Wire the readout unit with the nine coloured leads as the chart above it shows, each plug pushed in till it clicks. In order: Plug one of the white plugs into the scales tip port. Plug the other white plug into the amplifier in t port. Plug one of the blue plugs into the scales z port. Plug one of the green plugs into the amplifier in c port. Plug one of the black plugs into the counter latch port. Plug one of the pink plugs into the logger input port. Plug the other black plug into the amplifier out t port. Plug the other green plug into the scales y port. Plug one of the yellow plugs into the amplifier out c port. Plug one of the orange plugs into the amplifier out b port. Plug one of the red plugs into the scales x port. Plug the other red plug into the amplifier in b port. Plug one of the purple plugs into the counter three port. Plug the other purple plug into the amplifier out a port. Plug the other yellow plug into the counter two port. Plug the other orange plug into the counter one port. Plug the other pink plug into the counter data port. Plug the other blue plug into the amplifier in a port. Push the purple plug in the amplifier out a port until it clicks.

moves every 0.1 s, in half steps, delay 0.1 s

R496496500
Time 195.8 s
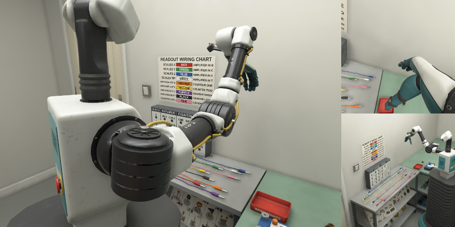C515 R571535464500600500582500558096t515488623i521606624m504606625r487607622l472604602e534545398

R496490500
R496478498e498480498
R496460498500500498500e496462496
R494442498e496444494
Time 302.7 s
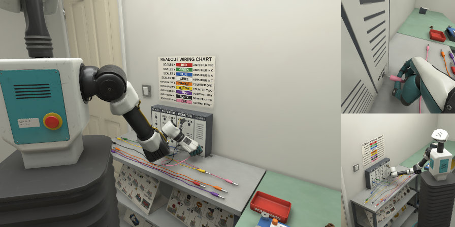C515 R535639525529588538579500439002t517534606i518558608m507545563r490543556l478542551e484590444

R500496502502498498500t501511495i502490495
R502496506r500500499
R503496508502500498500m500500499r500500499
R505496512
R507496514t502512494i502488493
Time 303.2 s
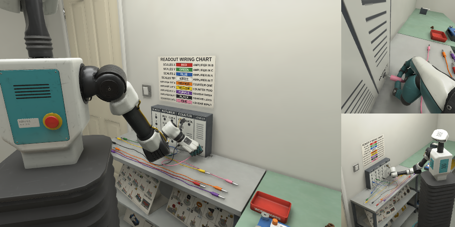C515 R535639526530587538579500439001t517535606i518558608m507545564r490543556l478542551e483590445

R509494515t503514492i503486491
R507494514502498500500t503517491i503484490l500500499
R505494516t504518489i504482488
R507492518t504520488i504480487
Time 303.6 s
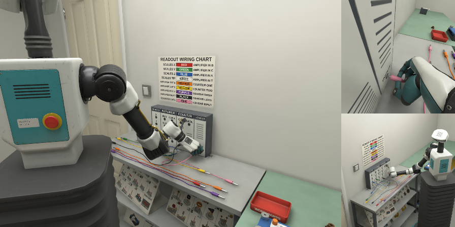C515 R536639527530587539579500439001t516536606i518558608m507545563r490543556l478542551e483590447

R512492525t504521487i504479486
R516492529l501500500
hold
R505494516
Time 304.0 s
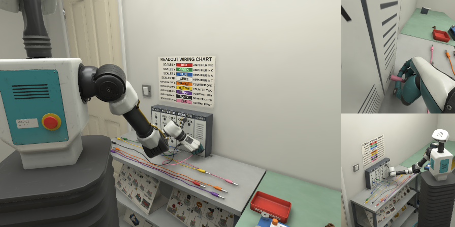C515 R538639530530587539579500439001t516536605i518558608m507545563r490543556l478542551e483588450

hold
hold
R500494504
R496494494
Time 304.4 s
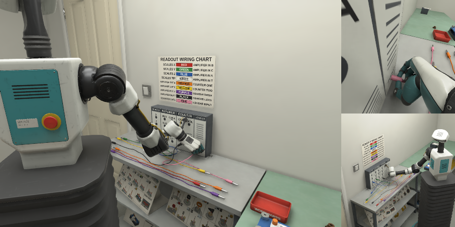C515 R538639530530587539579500439001t516536605i518558608m507545563r490543556l478542551e483588450

R494496494
hold
R496494496
R496494496
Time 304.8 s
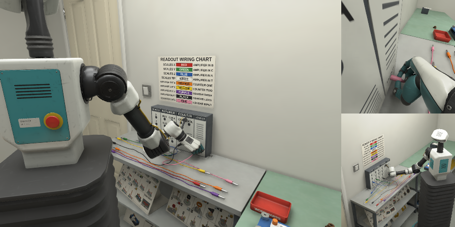C515 R538639530530587540579500439001t517536606i518558608m507545563r490543556l478542551e483589448

hold
Rt502517490i503483489
Rt501507496i502493496
R496496496t500499500i500501500
R496494496t499497501i499503500
R496494496t500495501i499504500
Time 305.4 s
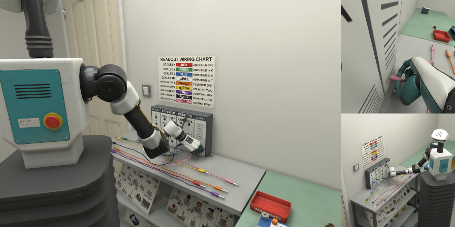C515 R538639529530587540579500439002t518535606i519559609m507545563r490543556l478542551e483589448

R495486492t500492501i499507499m500499505r500499504l500499501
R493476490t500495500i499506499m500499506l501498506
R489462485t500498499i499503499m500500506r500497504l500499504
R483448479m500500506r500499505l500499503
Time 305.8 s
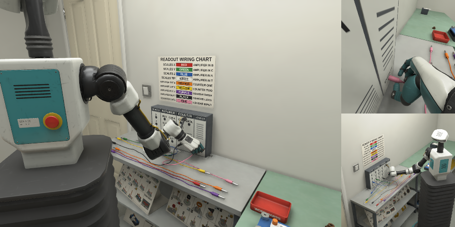C515 R537637528530587540580500439012t517528607i518566608m507544567r490542559l478540553e484589446

R478424471i500499500m500500505r500499505l501498503
R474406468r500500504
R464400468500496500500m500500502
R454406475500488500500r500500501l500500501
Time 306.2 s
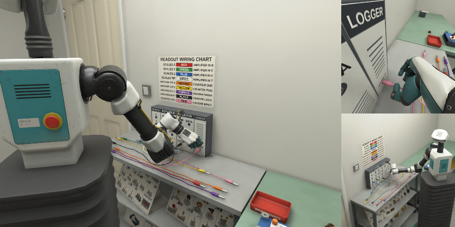C515 R533624523530587540580500439012t517528606i517566608m507544573r490540565l479538557e489589440

R439424488498476498500r500500501
R426444501498464498500l500501501
R416464509498454500500
R417474515500448500500l500501501
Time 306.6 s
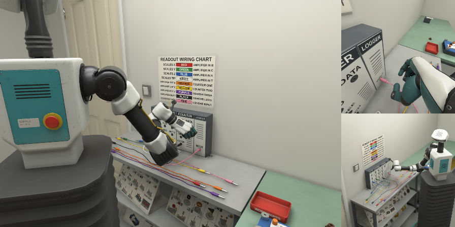C515 R522608520524587544588499452012t517528606i518566608m507543574r490540566l479538559e491590435

R423482517500446500500
R429484515500448500500
R452488509500464500500
hold
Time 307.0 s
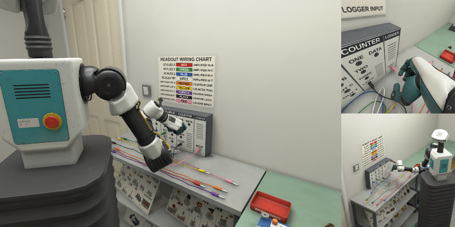C515 R505605524507587549599499486012t517528606i518566608m507544574r490540566l479539559e486594430

hold
R498498500500500500500
hold
hold
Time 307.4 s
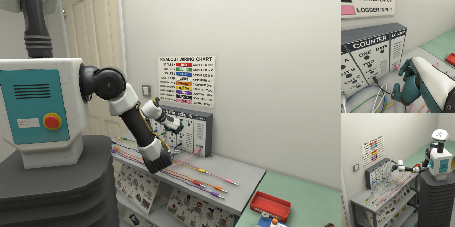C515 R503604524504587549600499493012t517528606i518566608m507543574r490540566l479539559e486594429

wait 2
B502503498
B507508495
B513515491
B518521488
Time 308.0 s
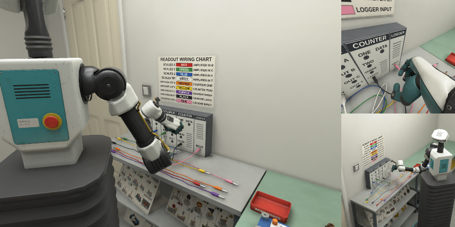C515 R503604524504587549600500493012t517528606i518566608m507544574r490540566l479539559e484594429

B523527484
B529533481
B534538477
B537542475
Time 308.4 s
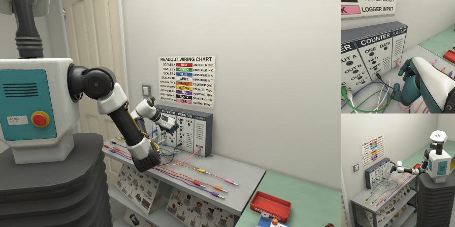C515 R495604527506587549599499488012t517528606i518566608m507543574r490540566l479539559e472595433

B540546472
B544549470
B547552469
B548554468
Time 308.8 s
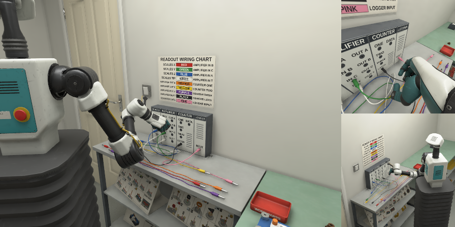C515 R484604533510587548598499481012t517528606i518566608m507543574r490540566l479539559e454594441

B549555467
B550556466
B550556466
B548554467
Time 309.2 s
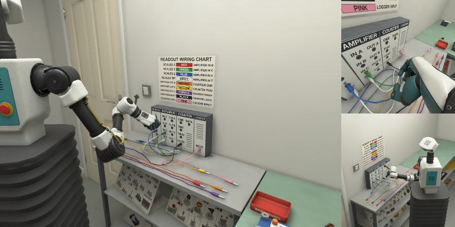C515 R470604541515587547596499471012t517528606i518566608m507543574r490540566l479539559e432594452

B547552468
B545550470
B541547472
B538543474
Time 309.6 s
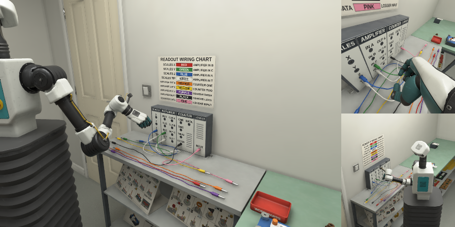C515 R457604551519587545593499463012t517528606i518566608m507543574r490540566l479539559e412594465

B534538477
B529533480
B524528483
B519522487
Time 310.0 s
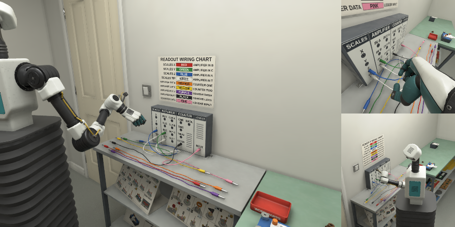C515 R449604559522587544590499456012t517528606i518566608m507543574r490540566l479539559e397594476

B513515491
B507509495
hold
hold
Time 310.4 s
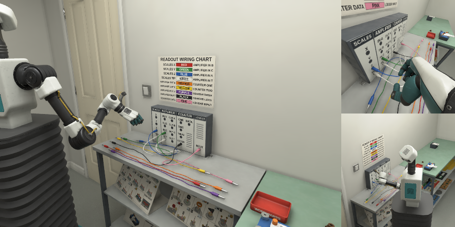C515 R445604562523587543589499454012t517528606i518566608m507543574r490540566l479539559e392594481

hold
hold
hold
R473504510500476500500
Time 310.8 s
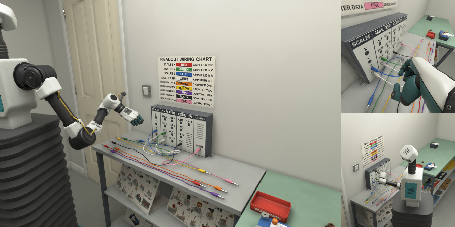C515 R445604561523587543589499454012t517528606i518566608m507543574r490540566l479539559e391594481

R453510517498454500500
R441516518498440500500
R441514520500440502500
R443514520500440502500
